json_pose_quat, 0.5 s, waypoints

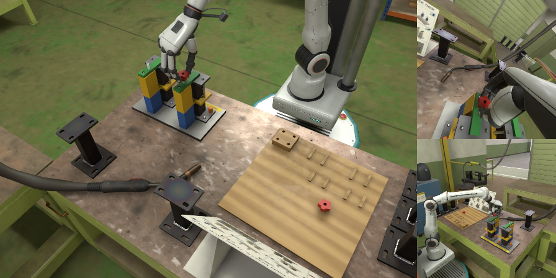R 566 -308 257, 2 2 -100, 95 -32 1, 25, tips 20 43 176, 33 91 178, 8 86 177, -15 61 79, -31 60 72. Base. Camera 1283 312 981, -53 -39 -76, -54 84 -5
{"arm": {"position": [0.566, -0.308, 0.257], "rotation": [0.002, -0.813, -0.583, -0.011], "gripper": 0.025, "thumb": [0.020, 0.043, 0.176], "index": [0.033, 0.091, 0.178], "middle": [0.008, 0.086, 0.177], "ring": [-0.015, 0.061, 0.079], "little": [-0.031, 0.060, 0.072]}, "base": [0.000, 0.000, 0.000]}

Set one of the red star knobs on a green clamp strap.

{"arm": {"position": [0.566, -0.307, 0.250], "rotation": [0.004, -0.812, -0.583, -0.011], "gripper": 0.010, "thumb": [0.027, 0.079, 0.162], "index": [0.030, 0.065, 0.168], "middle": [0.008, 0.073, 0.172]}}
